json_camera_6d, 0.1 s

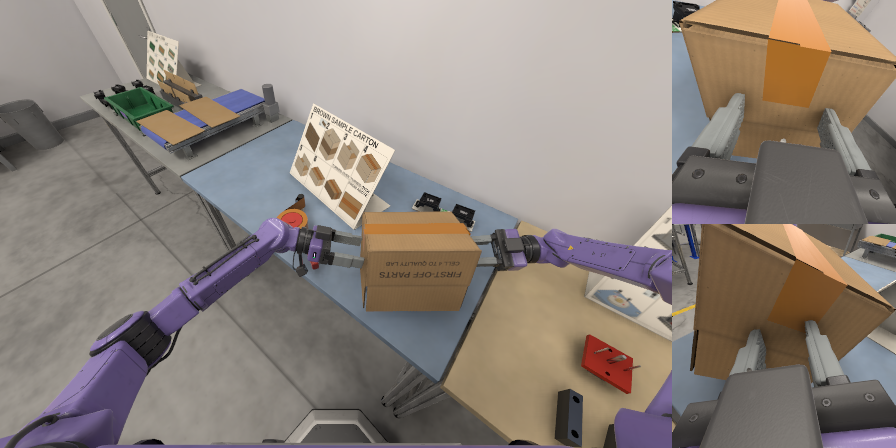R 331 71 648, -98 7 19, 2 -92 40, 44. L 56 69 651, 98 19 9, -3 52 -85, 80. Base. Head 0 49. Camera 692, 0 -66 -75
{"right": {"position": [0.331, 0.071, 0.648], "rotation": [-0.201, -0.395, -0.896, 0.017, -0.916, 0.400], "gripper": 0.044}, "left": {"position": [0.056, 0.069, 0.651], "rotation": [0.206, -0.831, -0.516, -0.027, 0.522, -0.852], "gripper": 0.080}, "base": [0.000, 0.000, 0.000], "head": [0.001, 0.849]}

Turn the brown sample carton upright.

{"right": {"position": [0.329, 0.064, 0.644], "rotation": [-0.212, -0.599, -0.772, 0.055, -0.797, 0.602], "gripper": 0.044}, "left": {"position": [0.062, 0.052, 0.655], "rotation": [0.204, -0.928, -0.310, -0.046, 0.308, -0.950], "gripper": 0.080}, "base": [0.000, 0.000, 0.000], "head": [0.001, 0.849]}
